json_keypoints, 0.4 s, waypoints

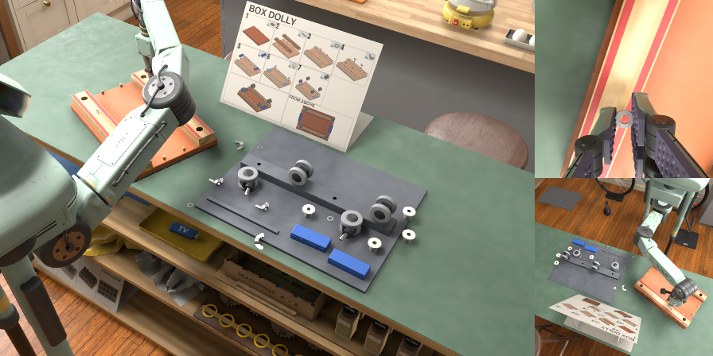R 765 303 987, -1 0 -100, -99 -13 1, 12. Base. Camera -69 -778 1894, 56 45 -69, 65 -76 2
{"arm": {"points": [767.1, 303.8, 1106.9, 781.5, 305.5, 986.7, 749.5, 301.2, 987.1]}, "base": [0.0, 0.0, 0.000]}

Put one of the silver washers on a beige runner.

{"arm": {"points": [781.2, 334.8, 1100.9, 791.4, 336.2, 980.9, 771.6, 333.4, 980.9]}, "base": [-0.2, 0.6, 0.000]}
